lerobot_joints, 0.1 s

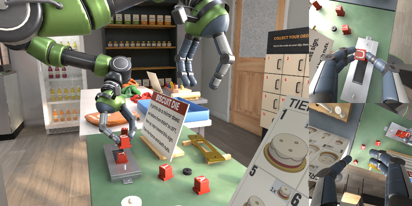R joints -19 7 106 -40 -101 -121, 496 -156 273, -8 -5 -100, -58 82 1, 41, tips 0 -30 145, 12 29 147, -12 29 147. L joints -9 -17 93 45 -95 11, 327 33 93, 30 -55 -78, -93 -36 -10, 21, tips 0 19 145, 12 -19 146, -12 -19 146. Torso joints 803. Base. Camera 344 -605 328, 12 97 -21, 99 -12 -2
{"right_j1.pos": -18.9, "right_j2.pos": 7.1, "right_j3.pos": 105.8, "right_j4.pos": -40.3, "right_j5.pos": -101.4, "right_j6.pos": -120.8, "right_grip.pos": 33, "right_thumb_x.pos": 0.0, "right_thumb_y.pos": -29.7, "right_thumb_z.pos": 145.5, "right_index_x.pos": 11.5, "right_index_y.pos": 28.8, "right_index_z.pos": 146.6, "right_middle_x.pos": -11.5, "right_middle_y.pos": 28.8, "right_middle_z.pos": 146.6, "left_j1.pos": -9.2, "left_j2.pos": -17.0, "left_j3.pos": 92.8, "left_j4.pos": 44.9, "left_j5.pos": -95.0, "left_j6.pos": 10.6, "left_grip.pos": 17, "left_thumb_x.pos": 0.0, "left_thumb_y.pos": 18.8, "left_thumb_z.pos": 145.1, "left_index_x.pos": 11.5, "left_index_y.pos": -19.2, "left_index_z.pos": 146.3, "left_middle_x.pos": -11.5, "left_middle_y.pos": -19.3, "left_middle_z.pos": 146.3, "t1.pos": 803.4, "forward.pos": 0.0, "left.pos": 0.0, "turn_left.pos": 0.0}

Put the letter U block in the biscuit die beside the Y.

{"right_j1.pos": -18.9, "right_j2.pos": 7.1, "right_j3.pos": 105.7, "right_j4.pos": -40.3, "right_j5.pos": -101.4, "right_j6.pos": -120.8, "right_grip.pos": 33, "right_thumb_x.pos": 0.0, "right_thumb_y.pos": -29.9, "right_thumb_z.pos": 145.5, "right_index_x.pos": 11.5, "right_index_y.pos": 29.0, "right_index_z.pos": 146.6, "right_middle_x.pos": -11.5, "right_middle_y.pos": 29.0, "right_middle_z.pos": 146.6, "left_j1.pos": -4.6, "left_j2.pos": -16.4, "left_j3.pos": 91.7, "left_j4.pos": 40.4, "left_j5.pos": -102.3, "left_j6.pos": 2.8, "left_grip.pos": 5, "left_thumb_x.pos": 0.0, "left_thumb_y.pos": 10.5, "left_thumb_z.pos": 142.3, "left_index_x.pos": 11.5, "left_index_y.pos": -12.4, "left_index_z.pos": 144.4, "left_middle_x.pos": -11.5, "left_middle_y.pos": -12.5, "left_middle_z.pos": 144.5, "t1.pos": 803.4, "forward.pos": 0.2, "left.pos": 0.0, "turn_left.pos": 0.0}
